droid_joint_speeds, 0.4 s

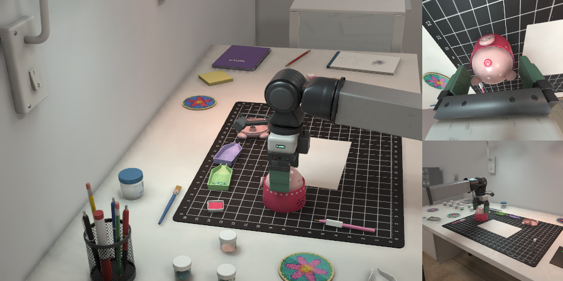R joints 30 95 192 219 0 -95 -4, 759 -477 71, 0 0 -100, -44 -90 -1, 94. Camera 1061 590 721, -13 -88 -46, -99 16 -4

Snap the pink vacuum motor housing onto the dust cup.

[0.00, -0.06, -0.001, -0.002, 0.00, 0.06, 0.00, 0.00]
